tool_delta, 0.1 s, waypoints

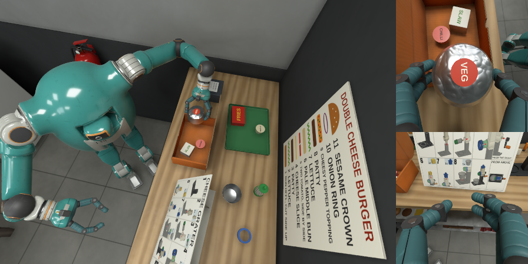R -328 758 47, 83 54 -10, -12 0 -99, 31, tips 0 -25 146, 12 24 147, -12 24 147. L 16 833 543, -17 87 -46, -94 0 34, 92, tips 0 57 146, 12 -52 147, -12 -52 147. Base. Camera 959, 2 89 46, 100 -3 0

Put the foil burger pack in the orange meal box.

R501500499500501500501t500500500i500500500m500500500 L539487525497500504486t500489501i500509500m500507500 B500500500
